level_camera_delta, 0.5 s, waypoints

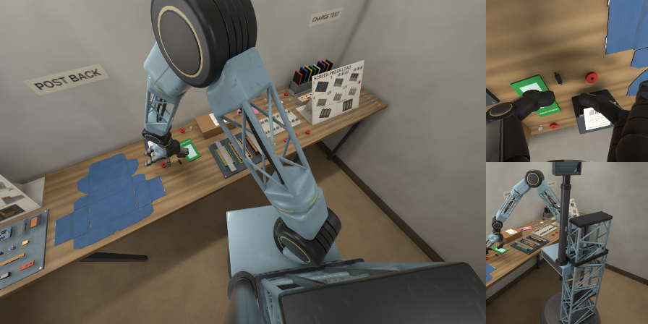R -374 724 479, -18 96 19, -96 -14 -23, 40, tips 0 -32 158, 30 125 157, 0 30 160, -30 125 157. Base. Camera 805, 0 85 53, 100 0 0

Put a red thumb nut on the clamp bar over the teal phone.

R425526487509509501504t500498500i500501500m500502500r500500500 B500500500
